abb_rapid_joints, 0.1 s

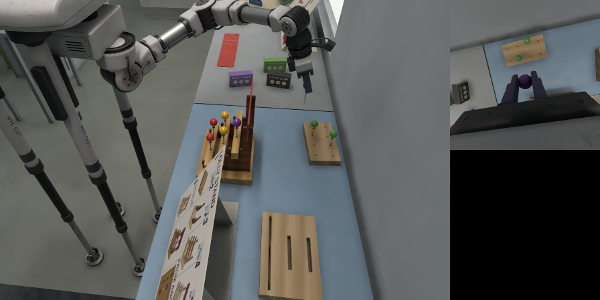R joints -54 104 79 90 89 87 136, 840 80 272, 33 4 -94, 11 -99 -1, 25. Torso joints 681. Base. Camera 733 -815 856, -13 69 -71, 98 18 -1
MoveAbsJ [-54.5,104.2,78.8,90.3,89.4,87.1,136.3], vmax, fine, tool0;
g_MoveTo 25.5;
Set_torso [681.1];
Set_base [0.0,0.0,0.0];

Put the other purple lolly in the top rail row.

MoveAbsJ [-57.7,107.3,74.1,96.2,84.8,90.5,132.9], vmax, fine, tool0;
g_MoveTo 0.0;
Set_base [0.0,-0.1,0.0];
